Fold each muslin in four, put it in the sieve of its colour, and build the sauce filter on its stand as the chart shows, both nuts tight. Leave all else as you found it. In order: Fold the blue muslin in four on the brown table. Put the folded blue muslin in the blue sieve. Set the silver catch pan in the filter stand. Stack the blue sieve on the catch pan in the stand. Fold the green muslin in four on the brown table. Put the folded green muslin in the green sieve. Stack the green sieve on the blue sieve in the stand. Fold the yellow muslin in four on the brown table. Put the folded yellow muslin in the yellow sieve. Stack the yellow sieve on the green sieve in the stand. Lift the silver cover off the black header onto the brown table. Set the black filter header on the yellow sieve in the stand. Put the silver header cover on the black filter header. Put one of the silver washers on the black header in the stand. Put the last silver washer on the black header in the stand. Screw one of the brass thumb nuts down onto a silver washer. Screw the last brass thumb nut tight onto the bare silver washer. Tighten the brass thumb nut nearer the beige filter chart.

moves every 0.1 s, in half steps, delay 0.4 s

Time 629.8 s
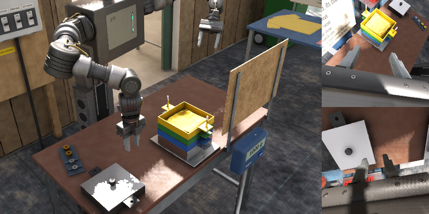C534 R469720502500600500570500571040e417622498 L555665626478571433405500531071e562619735

R458548461
R466554465499500498503
R475552474e483538497
R482544481e491536497
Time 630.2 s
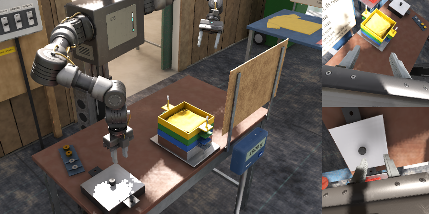C534 R458727492500600500570500571040e406627496 L555665626478571433405500531071e563618735

R492526491
R496512498
hold
hold
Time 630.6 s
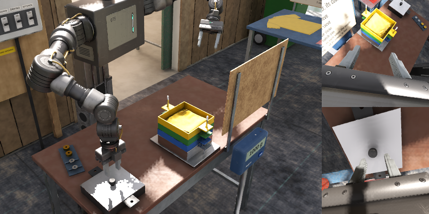C534 R452737485500600500570500571043e402633496 L555665626478571433405500531071e562619735

hold
hold
hold
R500506500
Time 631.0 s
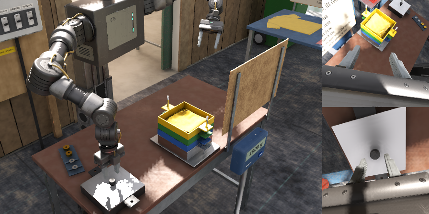C534 R451739485500600500570500571043e401636496 L555665626478571433405500531071e562619735

R500514500500500500497
R500524500
R499532498
R499538498501498502500
R499536498
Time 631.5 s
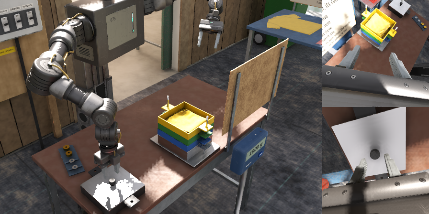C534 R451739484501600500570500571043e401636496 L555665626478571433405500531071e562619735

R500528500
R498520501
R500512500
hold
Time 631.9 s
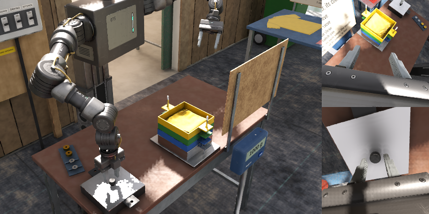C534 R451745484500600500570500572040e403639496 L555665626478571433405500531071e562619735

hold
hold
R498498501497500499460
R498498501497502499500
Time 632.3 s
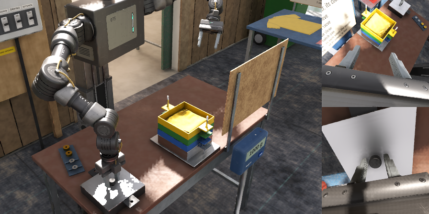C534 R451750484500600501569500572040e405642496 L555665626478571433405500531071e562619735

hold
hold
hold
R500496500
R500490500
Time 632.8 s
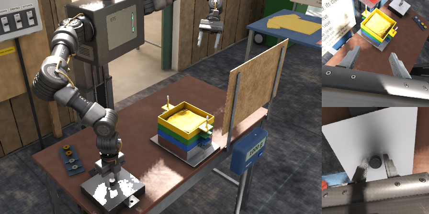C534 R451750484500600499570500572030e405642496 L555665626478571433405500531071e562619735

R500482500
R501478502
R503476501
R503476501
R502478503
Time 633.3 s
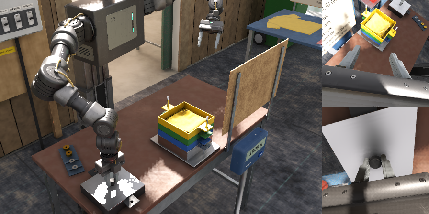C534 R451749484500600499570500571027e404642496 L555665626478571433405500531071e562619735

R505480507
R508480509
R510482510
R510486510
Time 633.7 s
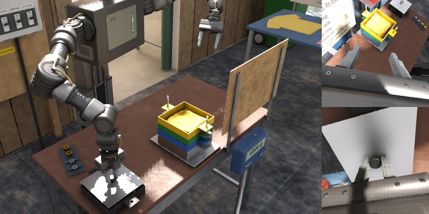C534 R451745484500600499570500571027e403640496 L555665626478571433405500531071e562619735

R508490509
hold
R502496503
hold
